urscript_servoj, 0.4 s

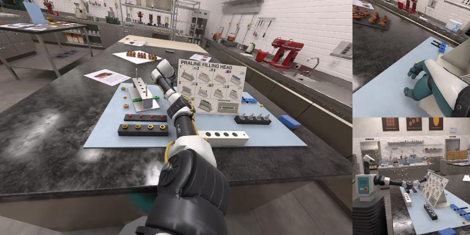R joints 40 71 45 9 -89 102, 249 -885 54, 13 -32 -94, -80 -60 9, 33, tips 15 22 124, 24 71 125, 6 70 126, -10 41 66, -21 39 60. Torso joints 236. Base. Head -75 38. Camera 80 -90 442, 12 -76 -64, -96 -27 13
servoj([0.7052, 1.2371, 0.7819, 0.1592, -1.5535, 1.7835])
rq_move(167)
set_thumb([0.015, 0.022, 0.124])
set_index([0.024, 0.071, 0.125])
set_middle([0.006, 0.070, 0.126])
set_ring([-0.010, 0.041, 0.066])
set_little([-0.021, 0.039, 0.060])
set_torso([0.236])
set_base([0.000, 0.000, 0.0000])
set_head([-1.3032, 0.6575])

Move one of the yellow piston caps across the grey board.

servoj([0.7874, 1.2260, 0.7718, 0.1310, -1.6360, 1.5844])
rq_move(180)
set_thumb([0.015, 0.023, 0.124])
set_index([0.024, 0.068, 0.125])
set_middle([0.006, 0.068, 0.126])
set_ring([-0.010, 0.040, 0.066])
set_little([-0.021, 0.039, 0.059])
